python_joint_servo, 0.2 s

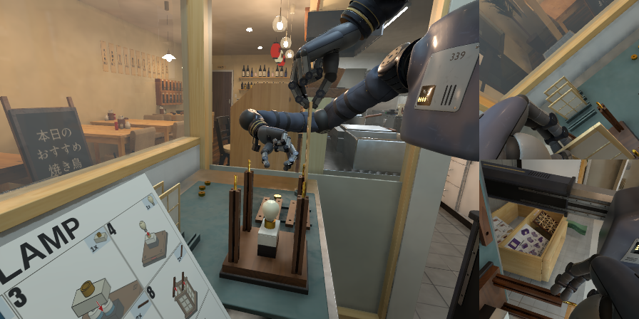R joints 35 51 -41 95 127 -95 -158, 408 -162 198, 12 86 -49, -99 15 3, 36, tips 15 21 124, 24 72 125, 6 73 125, -10 40 66, -21 39 59. L joints 105 26 -80 137 72 -97 96, 371 18 374, 5 -1 -100, -97 22 -5, 0, tips 15 -39 124, 24 -53 125, 7 -53 125, -10 -43 56, -22 -42 51. Torso joints 764. Base. Camera 482 520 380, 4 -97 -24, -100 -5 2
right.servo_j([0.615, 0.882, -0.713, 1.650, 2.221, -1.662, -2.754])
right.gripper.move(0.036)
right.move_thumb(0.015, 0.021, 0.124)
right.move_index(0.024, 0.072, 0.125)
right.move_middle(0.006, 0.073, 0.125)
right.move_ring(-0.010, 0.040, 0.066)
right.move_little(-0.021, 0.039, 0.059)
left.servo_j([1.836, 0.448, -1.388, 2.383, 1.263, -1.701, 1.681])
left.gripper.move(0.000)
left.move_thumb(0.015, -0.039, 0.124)
left.move_index(0.024, -0.053, 0.125)
left.move_middle(0.007, -0.053, 0.125)
left.move_ring(-0.010, -0.043, 0.056)
left.move_little(-0.022, -0.042, 0.051)
torso.move(0.764)
base.move(0.000, 0.000, 0.000)

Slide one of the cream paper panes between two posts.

right.servo_j([0.615, 0.883, -0.713, 1.651, 2.221, -1.661, -2.754])
right.gripper.move(0.037)
right.move_little(-0.021, 0.039, 0.060)
left.servo_j([1.824, 0.447, -1.402, 2.393, 1.242, -1.699, 1.690])
left.move_thumb(0.017, -0.055, 0.117)
left.move_index(0.022, -0.046, 0.123)
left.move_middle(0.005, -0.045, 0.121)
